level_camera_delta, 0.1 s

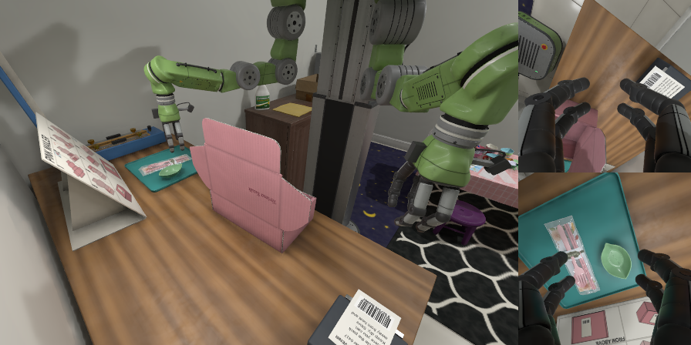R -324 383 816, 0 100 -3, 43 -2 -90, 87, tips 18 -54 147, 18 49 147, -18 50 147, -18 -50 147. L 273 298 327, -12 99 2, -23 -1 -97, 37, tips 18 26 146, 18 -27 146, -18 -27 147, -18 26 146. Base. Camera 1287, 0 54 84, 100 1 0

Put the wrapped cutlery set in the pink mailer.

R448503533502481500506t500499500i500505500m500503500r500495500 L500500500500500500501t500500500i500500500m500500500r500500500 B500500500
